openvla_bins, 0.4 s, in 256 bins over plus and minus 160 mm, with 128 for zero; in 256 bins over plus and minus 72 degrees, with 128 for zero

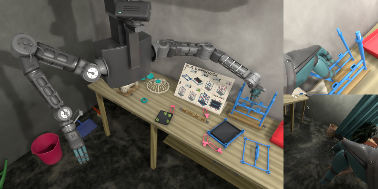R -311 295 967, 3 78 63, 54 52 -66, 96, tips 15 -12 123, 21 106 124, 4 106 125, -13 107 122. L 788 22 1303, 4 78 63, -80 40 -45, 27, tips 15 -26 124, 24 -67 125, 6 -68 126, -10 -40 67. Base. Camera 1078, -3 -78 -63

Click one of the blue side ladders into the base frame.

128 128 128 128 128 128 255 128 128 128 128 128 128 128 128 128 128 128 128 154 120 151 127 111 115 69 128 128 128 128 128 128 128 128 128 128 128 128 128 128 128
